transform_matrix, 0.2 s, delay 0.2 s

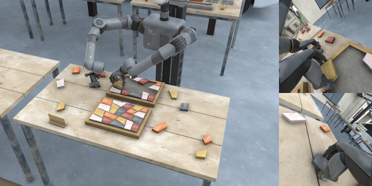R 534 -308 -2, 1 1 -100, -59 -81 -1, 48, tips 17 13 124, 26 78 125, 6 78 125, -13 40 67. L 481 -129 33, 0 1 -100, -8 100 1, 62, tips 17 -8 124, 27 -86 125, 6 -87 124, -13 -42 57. Base. Camera 1748 786 1190, -67 -39 -63, -50 86 0
right matrix: 0.809 -0.588 0.006 0.534 -0.588 -0.809 0.007 -0.308 0.000 -0.009 -1.000 -0.002; gripper: 0.048; thumb: 0.017 0.013 0.124; index: 0.026 0.078 0.125; middle: 0.006 0.078 0.125; ring: -0.013 0.040 0.067
left matrix: -0.997 -0.080 -0.005 0.481 -0.080 0.997 0.007 -0.129 0.004 0.008 -1.000 0.033; gripper: 0.062; thumb: 0.017 -0.008 0.124; index: 0.027 -0.086 0.125; middle: 0.006 -0.087 0.124; ring: -0.013 -0.042 0.057
base: 0.000 0.000 0.000

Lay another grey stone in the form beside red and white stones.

right matrix: 0.805 -0.593 0.006 0.534 -0.593 -0.805 0.008 -0.308 0.000 -0.010 -1.000 -0.003; gripper: 0.030; thumb: 0.017 0.019 0.123; index: 0.026 0.073 0.124; middle: 0.006 0.074 0.124; ring: -0.013 0.041 0.066
left matrix: -0.997 -0.080 -0.004 0.482 -0.080 0.997 0.007 -0.128 0.003 0.007 -1.000 0.027; gripper: 0.047; thumb: 0.018 -0.024 0.123; index: 0.026 -0.078 0.125; middle: 0.006 -0.079 0.123; ring: -0.013 -0.042 0.056
